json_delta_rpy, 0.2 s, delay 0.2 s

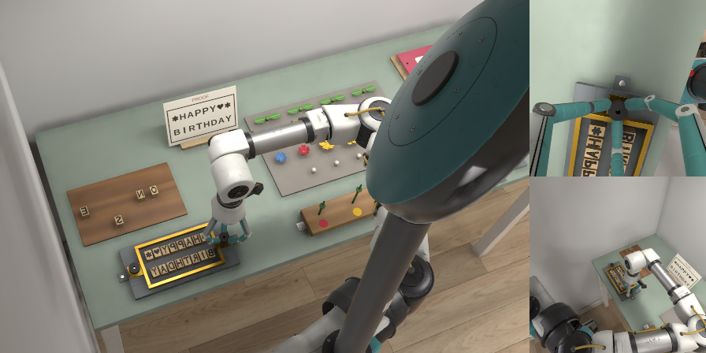R 437 -82 41, 0 0 -100, -84 54 0, 20, tips 0 -16 199, 14 9 198, -15 8 199. Base. Camera -88 420 1572, 34 -39 -86, -61 -79 11

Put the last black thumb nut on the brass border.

{"arm": {"position": {"x": 0.2, "y": 0.5, "z": 0.6}, "rotation": {"roll": 0.0, "pitch": 0.0, "yaw": -22.1}, "grip": 0.03, "index": {"index_x": 1.3, "index_y": -2.6, "index_z": 0.8}, "middle": {"middle_x": 1.8, "middle_y": 2.7, "middle_z": 0.9}}}
